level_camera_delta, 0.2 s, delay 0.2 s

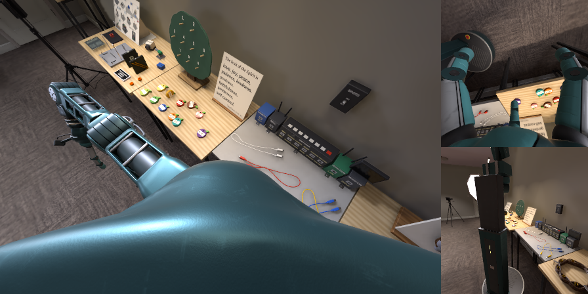R -471 581 279, 0 100 0, 2 0 100, 148, tips 0 -84 153, 73 42 153, -73 42 153. Base. Head 1 64. Camera 837, 0 90 43, 100 0 0

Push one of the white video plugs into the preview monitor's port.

R501499500500500500500 B510499380
